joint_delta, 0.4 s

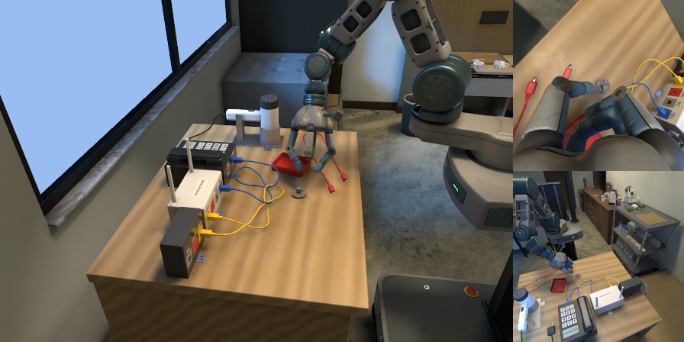R joints 16 7 24 127 -35 34 -1, 524 3 73, 4 50 -87, 100 -6 1, 25, tips 0 -24 157, -16 0 127, 0 20 157, 23 0 96. Torso joints 565. Camera 493 912 638, 16 -83 -54, -99 -17 -3

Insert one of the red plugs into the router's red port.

R544459545493534552317499t500500500i496500496m500501500r501500502
